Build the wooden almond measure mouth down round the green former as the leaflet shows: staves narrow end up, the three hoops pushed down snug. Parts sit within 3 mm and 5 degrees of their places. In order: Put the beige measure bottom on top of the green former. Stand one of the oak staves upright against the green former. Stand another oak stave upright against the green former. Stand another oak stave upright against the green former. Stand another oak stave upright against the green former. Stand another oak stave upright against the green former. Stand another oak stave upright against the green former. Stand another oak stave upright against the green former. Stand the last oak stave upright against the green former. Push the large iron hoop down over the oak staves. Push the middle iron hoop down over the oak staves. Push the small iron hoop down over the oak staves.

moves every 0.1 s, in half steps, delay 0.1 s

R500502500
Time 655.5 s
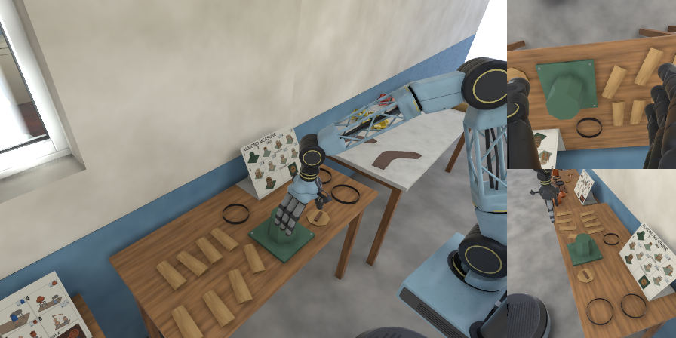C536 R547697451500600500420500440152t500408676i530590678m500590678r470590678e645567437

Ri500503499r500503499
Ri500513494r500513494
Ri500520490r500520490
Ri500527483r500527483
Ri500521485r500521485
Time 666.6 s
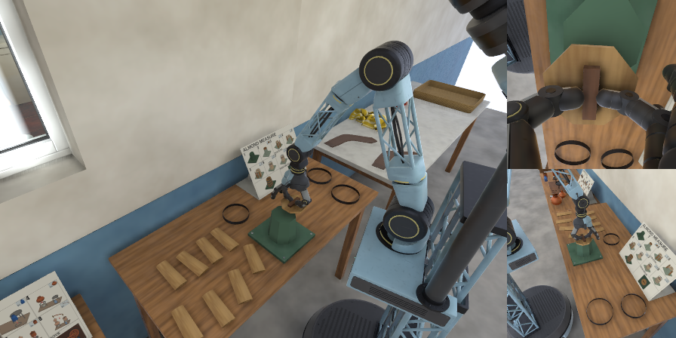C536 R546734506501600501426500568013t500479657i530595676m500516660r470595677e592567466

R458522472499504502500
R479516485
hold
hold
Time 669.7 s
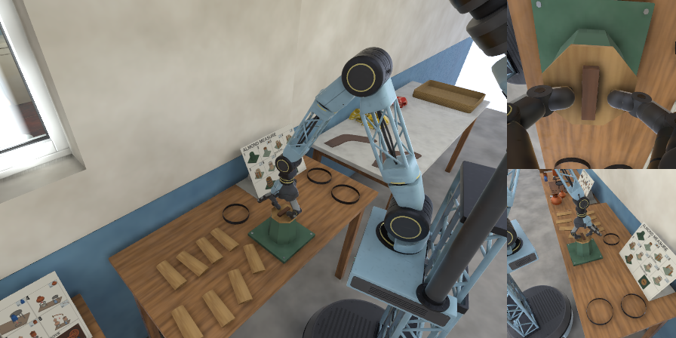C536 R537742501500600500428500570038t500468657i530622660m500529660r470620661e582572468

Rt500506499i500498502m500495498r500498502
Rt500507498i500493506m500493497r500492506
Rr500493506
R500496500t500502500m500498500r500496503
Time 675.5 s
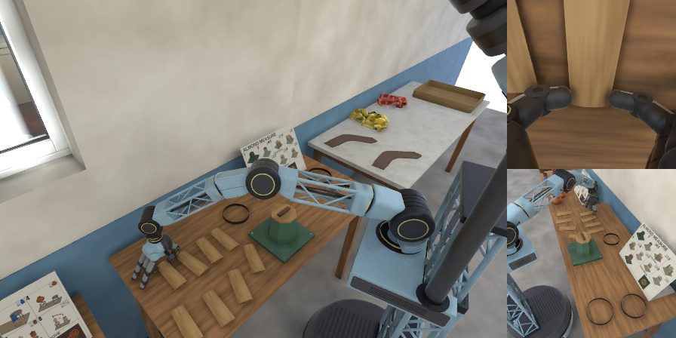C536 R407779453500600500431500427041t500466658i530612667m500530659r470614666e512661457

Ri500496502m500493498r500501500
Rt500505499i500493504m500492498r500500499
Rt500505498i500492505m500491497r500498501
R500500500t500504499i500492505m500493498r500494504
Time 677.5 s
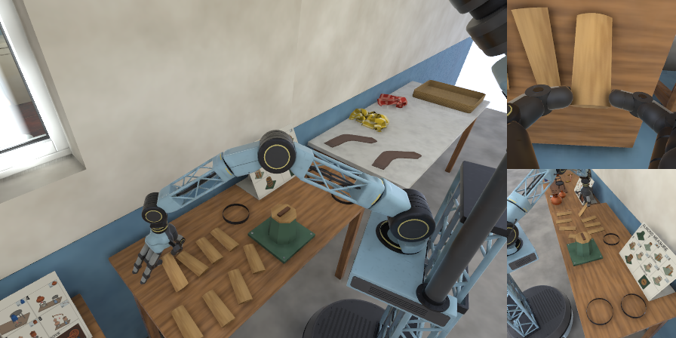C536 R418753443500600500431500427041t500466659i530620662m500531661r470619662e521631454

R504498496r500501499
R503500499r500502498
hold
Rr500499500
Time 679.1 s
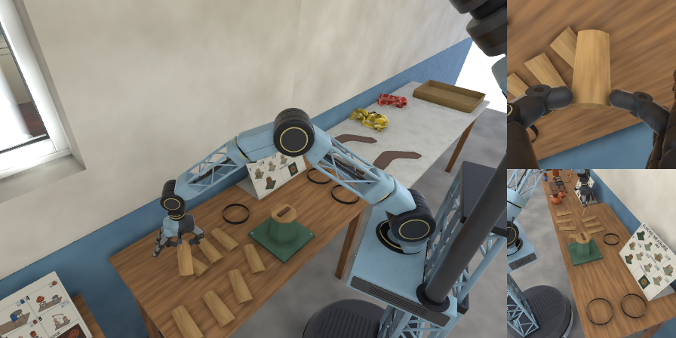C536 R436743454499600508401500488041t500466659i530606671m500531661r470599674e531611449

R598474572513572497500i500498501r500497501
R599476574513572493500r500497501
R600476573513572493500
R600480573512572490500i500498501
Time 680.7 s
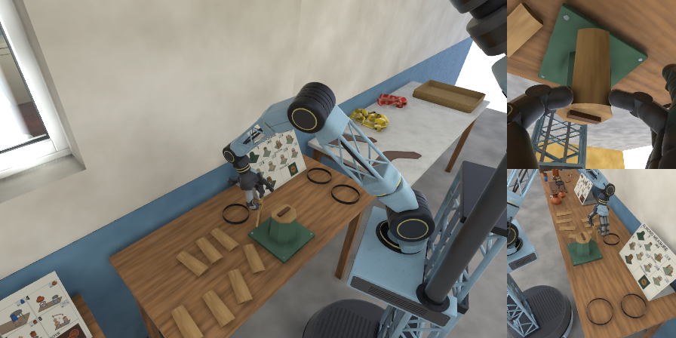C536 R512738512539591485535500594041t500466659i530595676m500531661r470595676e545597460

R548518524496554494500
R531512509497542496500
R519510503499532497500
R509506500498520499500
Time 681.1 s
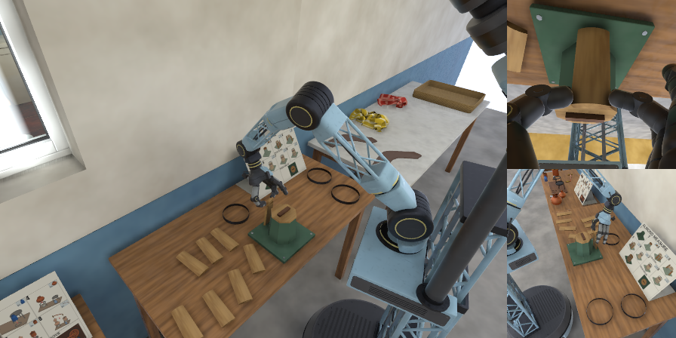C536 R521741516534589470565500576041t500466659i530595677m500531661r470595676e545600469

hold
hold
hold
hold
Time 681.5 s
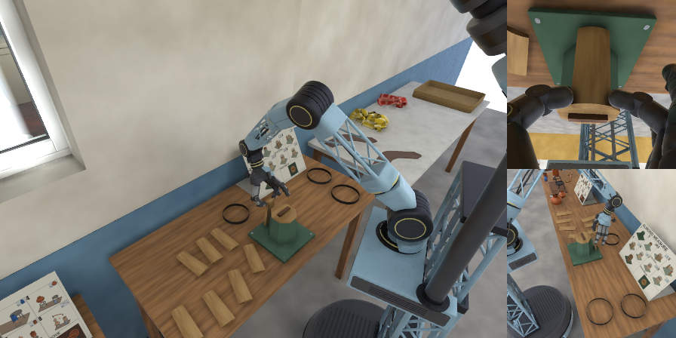C536 R522741517533589467570501571041t500466659i530595677m500531661r470595676e545600471

R503504495496500496500
R507504490492500494500
R511506487492500494500m500489496
R510506489495500497500m500490496
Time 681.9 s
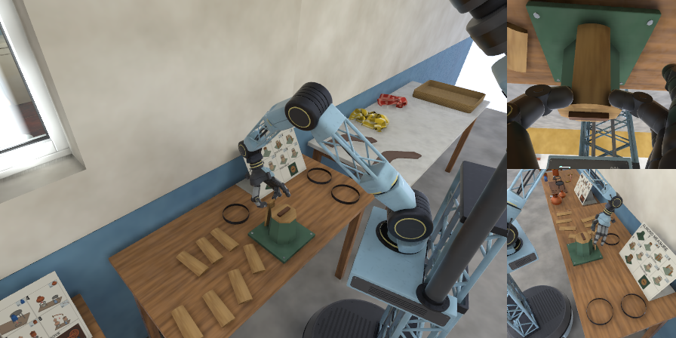C536 R522742515535587464570501571041t500466659i530595677m500531661r470595676e544601472

R507510490
R503512495t500505498m500492497
R503510499t500502499m500497499
Rt500499500m500501500
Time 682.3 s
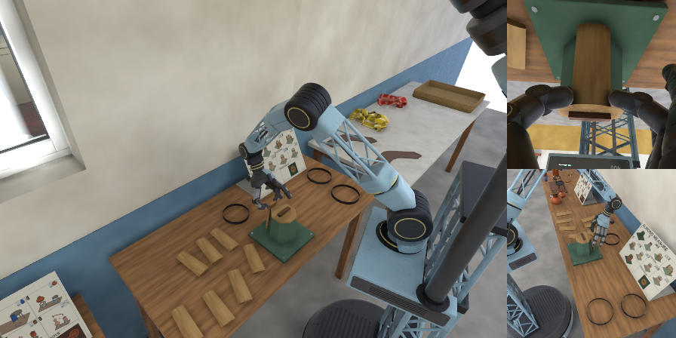C536 R524743514536586463570502571041t500466659i530595677m500531661r470595676e544602472

hold
Rt500498500
Rm500502500
Rt500496500m500504500
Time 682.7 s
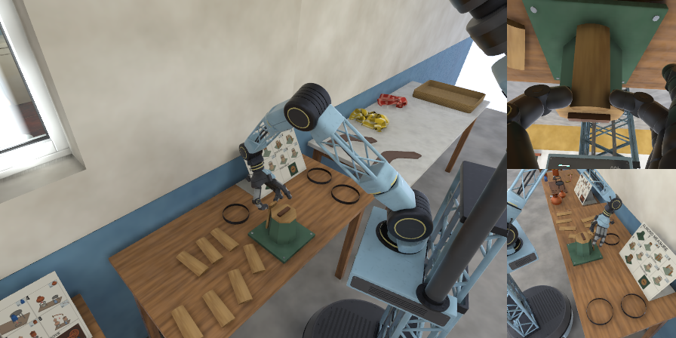C536 R524743514536586463570502571043t500465659i530595677m500532661r470595676e544602472

Rt500494505i500510495m500507505r500510495
Rt500495505i500517491m500505505r500517491
Ri500522486r500517490
Ri500518487r500516490
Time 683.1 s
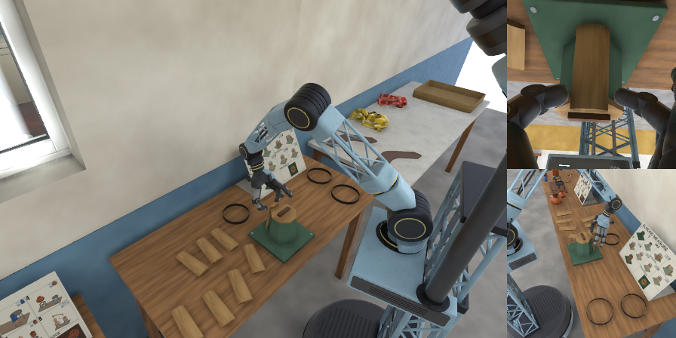C536 R524743514536586463570502571055t500460663i530608670m500538665r470607670e544602472

Rr500513491
Ri500507494r500510492
Rt500501499i500504496r500505495
Ri500503497r500503497
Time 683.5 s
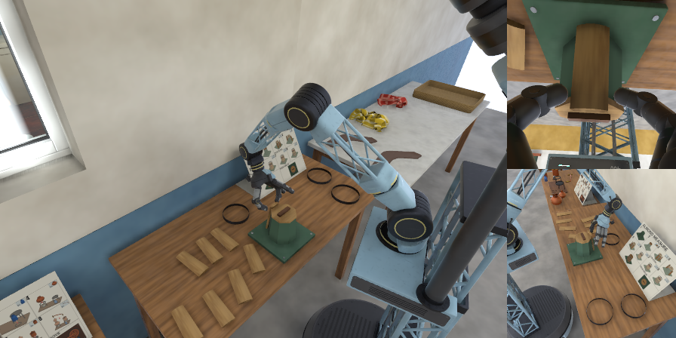C536 R524743514536586463570502571056t500459664i530622659m500538666r470622660e544602472

hold
R496498504t500501500m500499500
R487488513t500503499i500498502m500495499r500498502
R482486513500492500500t500501499i500501500m500499500r500501500
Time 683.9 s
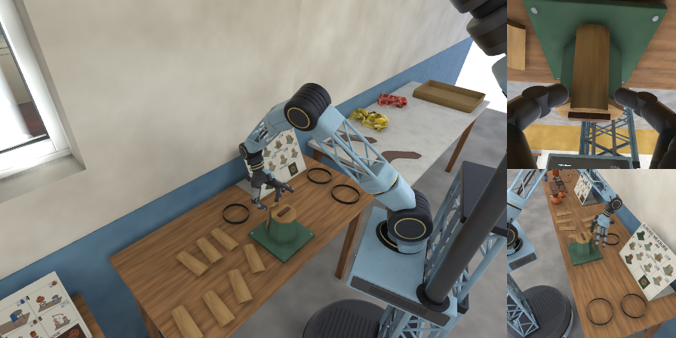C536 R523743514536586463570502571054t500460663i530624657m500538666r470624657e544602472

R482492504504478502500t500502500i500499502m500497499r500499501
R476502481504460504500t500503499i500493506m500494498r500494505
R461506458505448507500t500504499m500492498r500491508
R443510436504438509500t500504499i500490507m500494498r500492506
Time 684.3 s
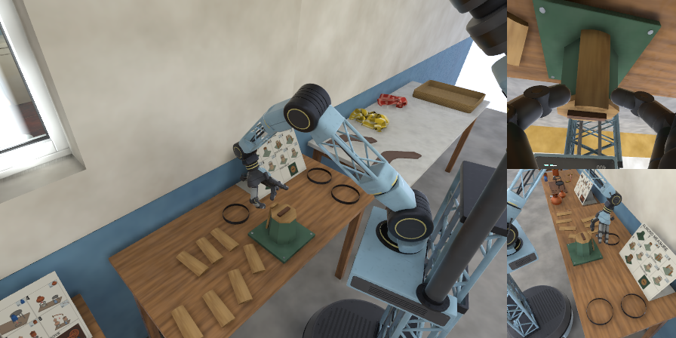C536 R519741514540587471556502583046t500463662i530619662m500532664r470618663e543602470

R431514419506436510500t500497499i500510491m500506499r500509492
R423518408505434512500r500508494
R420520402503434513500r500509492
R420522397503434513500
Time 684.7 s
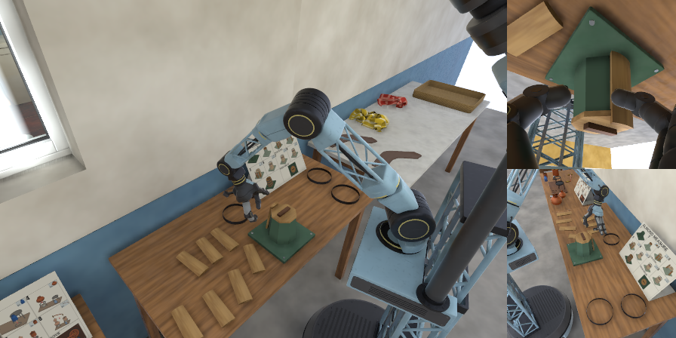C536 R505744498542591493514501599049t500463660i530620661m500535663r470623659e541600456

R420524395501436512500r500503497
R421524391498436513500r500503497
R421524391496434513500r500503497
R422524392496434513500r500503497
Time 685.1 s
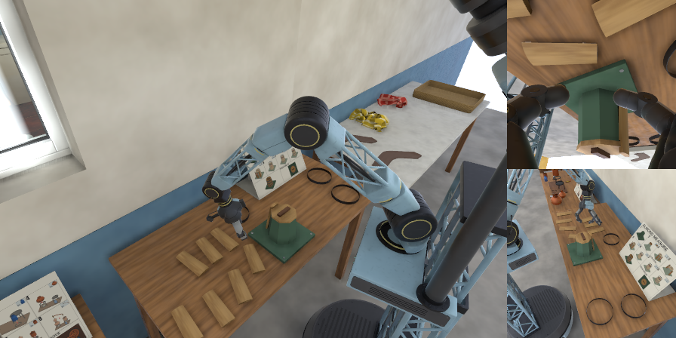C536 R489748477534594510469502595052t500461661i530622659m500537663r470621660e539600442

R423524390496434513500r500503497
R424526393494432513500r500503497
R426524393490432511500
R427524396488432510500r500503497
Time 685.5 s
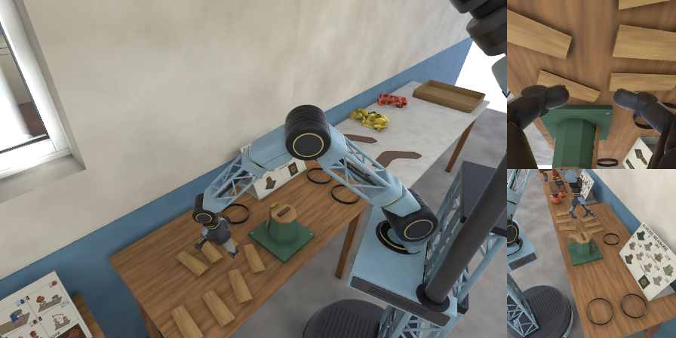C536 R474753455519596519429501570052t500461661i530622659m500537663r470619662e538602431

R424524397489434508500r500503497
R425526395489434508500r500503497
R423526394487432507500r500503497
R424528397487432504500r500504496
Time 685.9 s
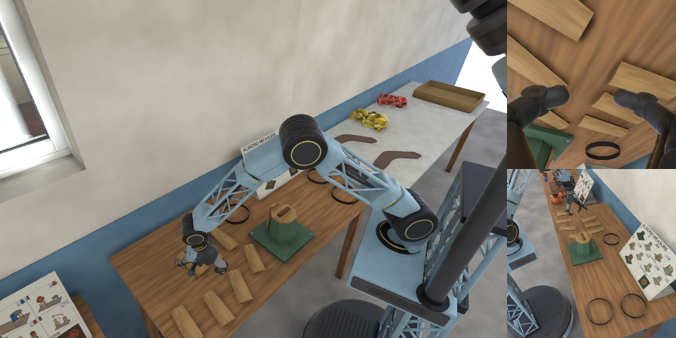C536 R458758433506598517405501530052t500461661i530622659m500537663r470616664e535606427

R424528402486432502500
R427528405486432502500r500506495
R432526412485432499500
R442526428487436500500
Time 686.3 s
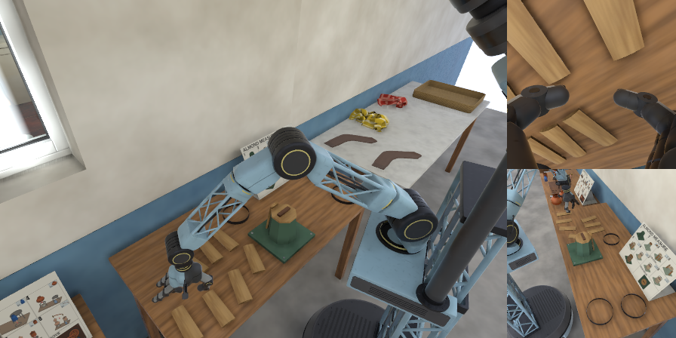C536 R444763413499600509402501482052t500461661i530622659m500537663r470616664e528615427

R454526448487442498500r500505496
R471522468490450497500r500505496
R483516485492460498500r500505496
R493512496494474499500r500504496
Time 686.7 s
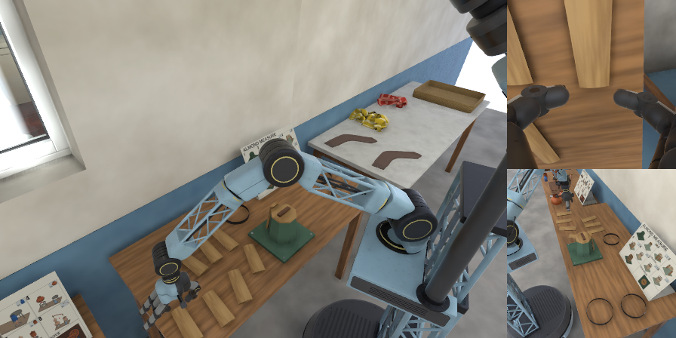C536 R436767402500600502416501445052t500461661i530622659m500537663r470621660e522626431

R497506501r500503497
R501504503498498499500
hold
R500502500
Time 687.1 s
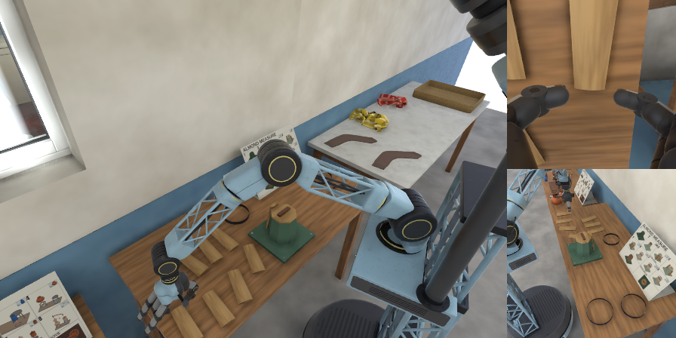C536 R435768402500600500421500439052t500461661i530622659m500537663r470624657e520628434

R500506500
R501526503500498500500
R501550507
R501556507
R498544504
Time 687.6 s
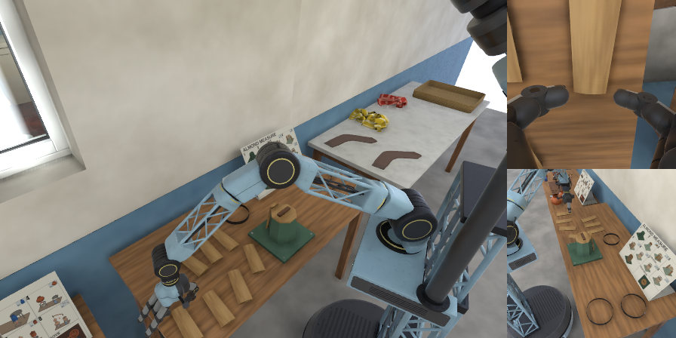C536 R435773402501600500422500438052t500461661i530622659m500537663r470625657e519631434

R500530500
R500520500
R500512500
R500508500
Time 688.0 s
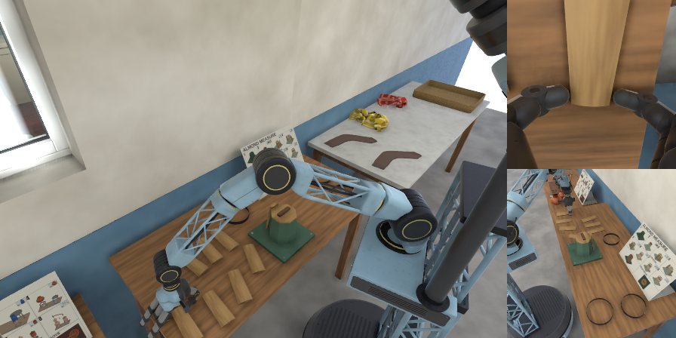C536 R435780403501600500422500438052t500461661i530622659m500537663r470625657e517636434

hold
Rt500502497i500502498m500498497
Rt500506497m500494497
Rt500505498
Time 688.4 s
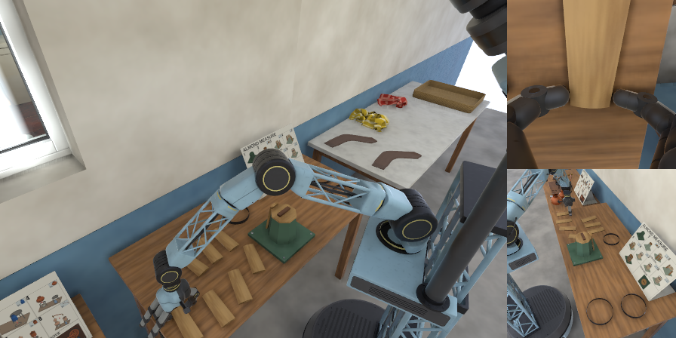C536 R435780402500600500422500438050t500462659i530622660m500535661r470625657e517636434

Rt500502500i500503497m500495500
Rt500500501i500503497m500498499r500499501
Rt500502501i500500499m500495498r500494505
Rt500504500i500496503m500493497r500493506
R502500501t500504499i500494505r500492506
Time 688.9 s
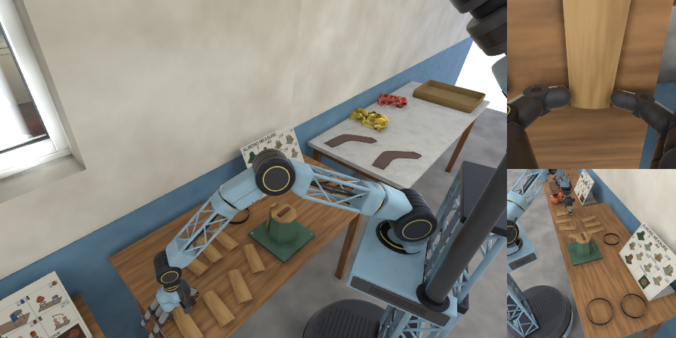C536 R435780402500600500422500438045t500464659i530618663m500532660r470621660e517636434

R502498501t500503498i500496503m500496499r500492506
R502494501r500492506
R500494500t500504498i500501499m500495500r500492505
Ri500501499m500495500r500493504
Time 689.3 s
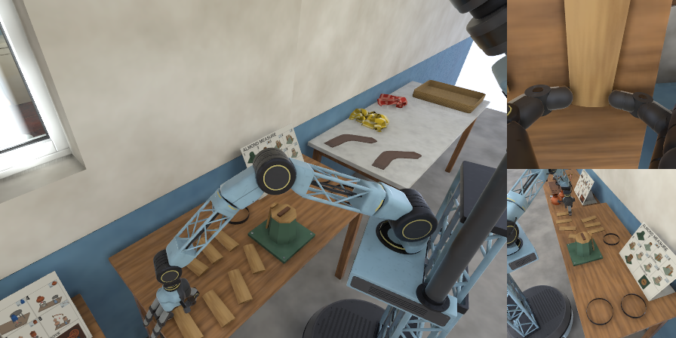C536 R435779403500600500422500438041t500466658i530612667m500530659r470612667e517636434

Rt500504499i500499501m500494499r500495503
R500500500t500505499i500496503m500493498r500495503
Rt500506498m500492497r500494504
Ri500498501m500491497r500493504
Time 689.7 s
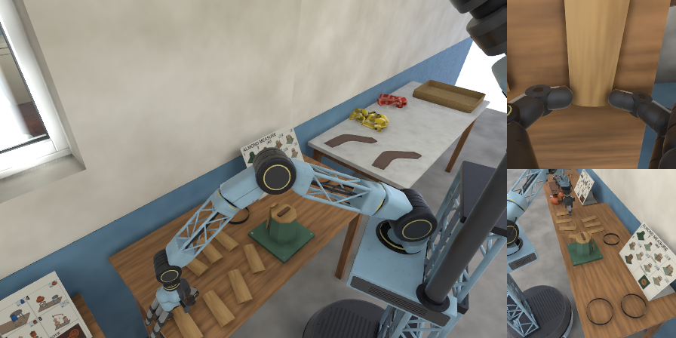C536 R435779402500600500422500438040t500466658i530611668m500530660r470605671e517635434

R500498500t500505498i500498501m500493497r500493503
R503492499t500504499i500498501m500494498r500496502
R504482497t500503499i500498501m500495499r500502499
R504472497m500496499r500507497
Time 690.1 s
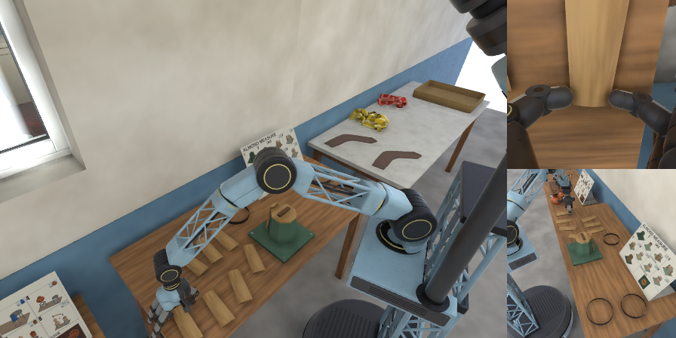C536 R435778402500600500422500438040t500466658i530608670m500530660r470598675e518635434

R505462494i500501499m500497499r500509495
R507456490t500502499i500504497r500510494
R512452486i500506496r500509494
R513450482i500506496r500508495
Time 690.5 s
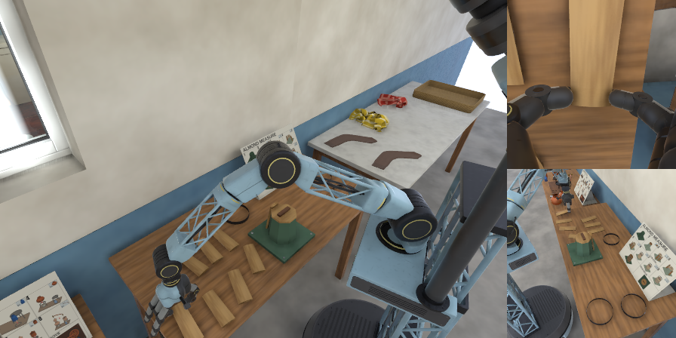C536 R436770401500600500422500438041t500466658i530609669m500531661r470608669e520629434

R518452478i500506496r500506496
R520454474i500505497r500505497
R523458471i500504497r500504497
R523462471
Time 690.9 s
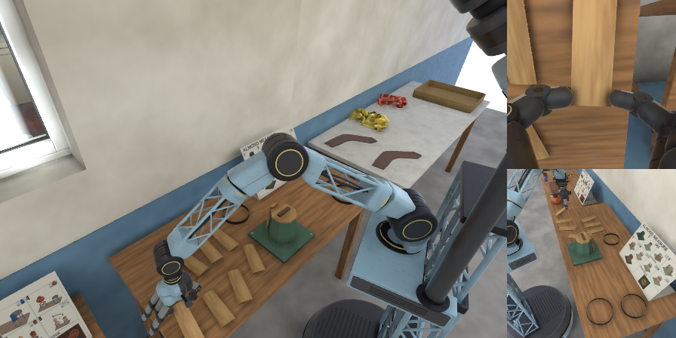C536 R440760396500600500422500438041t500466658i530617664m500531661r470617664e524621432

R522468473i500503498r500502498
R520476474t500502500i500502498
R517484479m500497499
R512490486
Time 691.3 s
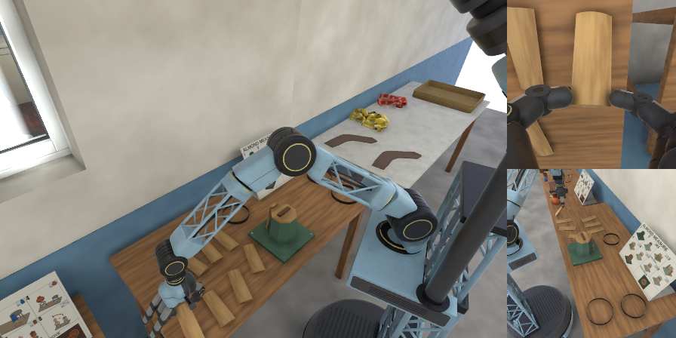C536 R444754391500600500422500438041t500466658i530619662m500531661r470619662e528615430

R506494492
hold
hold
hold
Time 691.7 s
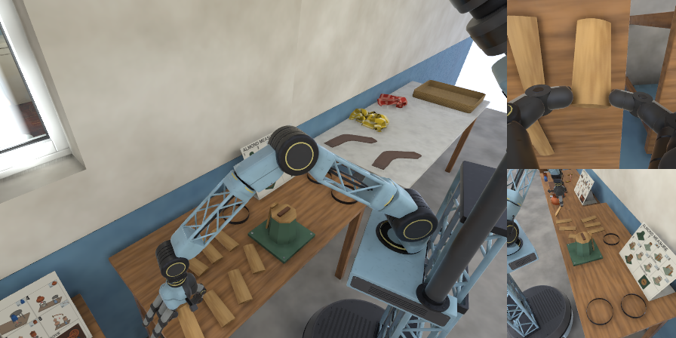C536 R445752389500600500422500438041t500466659i530619662m500531661r470619662e529614428

R501498503m500496498
R501492503500502500500t500504498i500496503m500494497r500496503
R504484506502514501500i500493505r500492506
R510478516505528503500i500492506
R523468538507544504500i500492505m500493497r500492505
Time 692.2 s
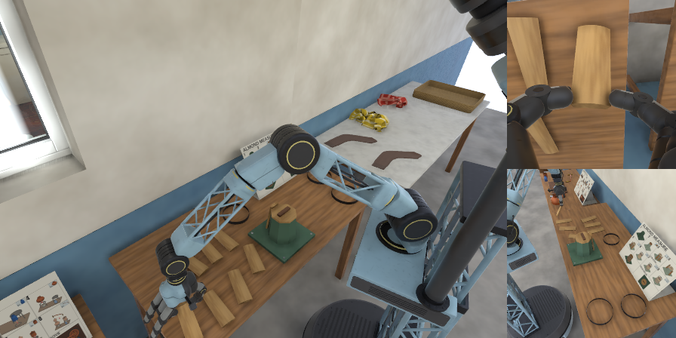C536 R446750390500600501418500443041t500466659i530614665m500531660r470614665e530613428

R537462565509556504500t500505498i500492505m500492497r500492505
R552458593511562505500i500492505m500491497r500492505
R563462607513562504500t500506498i500492505m500490496r500492505
R566466614513560502500t500507498i500492504m500489496r500492504
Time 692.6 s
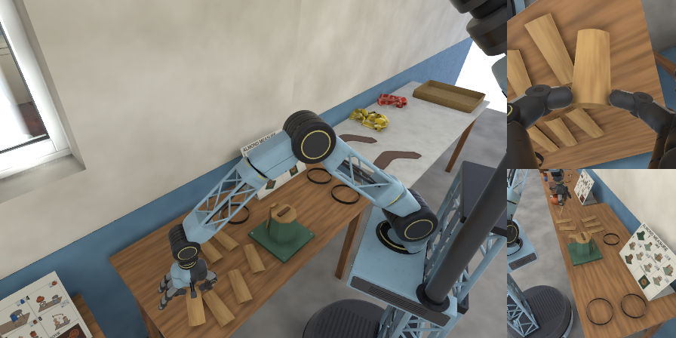C536 R453743405498600508402500478041t500466659i530605671m500531660r470605671e538602426

R567470616514558498500t500507497i500492504m500488495r500494503
R568474619513556496500i500494503r500495502
R569476617513554496500r500496502
R569480617513556496500
